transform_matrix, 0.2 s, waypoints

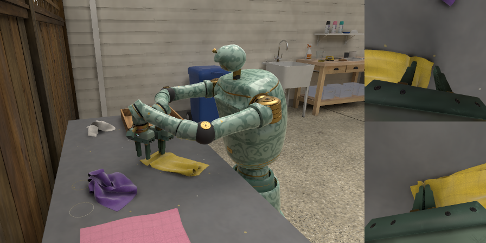R 550 29 15, 2 3 -100, -59 81 1, 3. L 649 92 41, -4 0 -100, 59 -81 -2, 42. Base. Camera 820 1122 563, -31 -89 -33, -95 32 0
right matrix: -0.805 -0.593 0.023 0.550 -0.593 0.805 0.028 0.029 -0.035 0.008 -0.999 0.015; gripper: 0.003
left matrix: 0.808 0.587 -0.042 0.649 0.588 -0.809 0.000 0.092 -0.034 -0.025 -0.999 0.041; gripper: 0.042
base: 0.000 0.000 0.000

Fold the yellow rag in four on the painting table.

right matrix: -0.805 -0.593 0.021 0.550 -0.592 0.805 0.029 0.029 -0.034 0.011 -0.999 0.011
left matrix: 0.813 0.580 -0.052 0.653 0.581 -0.814 0.018 0.087 -0.032 -0.045 -0.998 0.036
